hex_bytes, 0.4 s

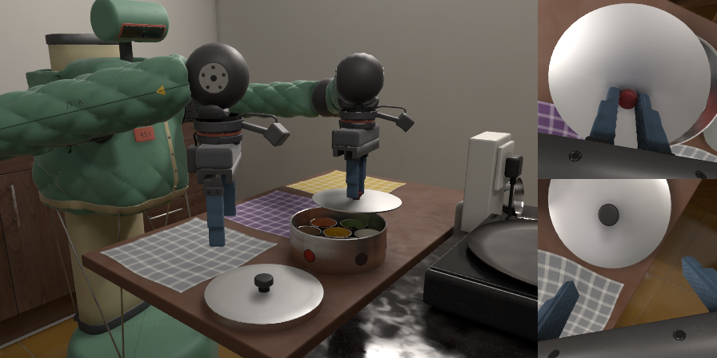R -71 233 626, 0 100 0, -5 0 -100, 110. L 161 248 828, 0 100 0, -54 0 -84, 19. Base. Camera 1146, 0 26 97, 100 2 0

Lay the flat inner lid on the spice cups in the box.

7FB8017FE8008008000007619E889F800800800E32800800800
